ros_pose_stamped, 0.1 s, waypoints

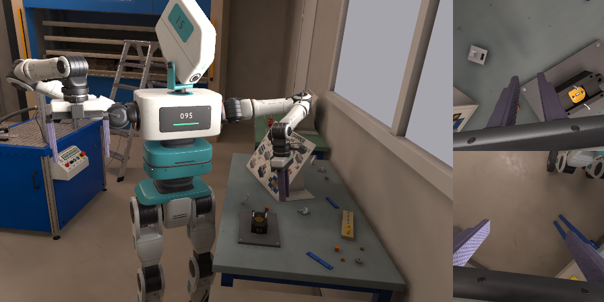R 284 -369 325, 0 0 -100, 0 100 0, 128. L 372 329 112, 14 10 -99, 60 -80 1, 30. Base. Camera 1264 -372 678, -85 42 -33, 42 90 6
right_pose: {position: {x: 0.2839, y: -0.3693, z: 0.3248}, orientation: {x: 0.000, y: 1.000, z: 0.001, w: 0.000}}
right_gripper: {position: 0.1280}
left_pose: {position: {x: 0.3716, y: 0.3291, z: 0.1121}, orientation: {x: -0.946, y: -0.313, z: -0.082, w: 0.024}}
left_gripper: {position: 0.0302}
base: {forward: 0.0000, left: 0.0000, turn_left: 0.000}

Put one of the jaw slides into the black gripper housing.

right_pose: {position: {x: 0.2839, y: -0.3696, z: 0.3247}, orientation: {x: 0.000, y: 1.000, z: 0.000, w: 0.000}}
left_pose: {position: {x: 0.3639, y: 0.3968, z: 0.1021}, orientation: {x: -0.978, y: -0.205, z: -0.045, w: 0.012}}
base: {forward: -0.0005, left: -0.0002, turn_left: 0.000}
